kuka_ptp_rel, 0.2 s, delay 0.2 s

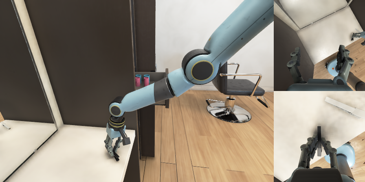R joints 33 1 32 6 -53 42, 557 -235 740, 21 7 -98, -69 -69 -20, 9. L joints 41 7 85 25 -99 156, 639 224 1119, 43 -30 -85, -51 -86 4, 104. Torso joints 593. Camera 343 207 1244, 18 -89 -41, -98 -17 -5

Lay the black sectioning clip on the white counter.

R: PTP_REL {A1 0.13, A2 0.00, A3 -0.25, A4 0.00, A5 0.11, A6 -0.01}
R: GRIP(0.2)
L: PTP_REL {A1 0.03, A2 -0.01, A3 -0.09, A4 -0.01, A5 0.04, A6 -0.02}
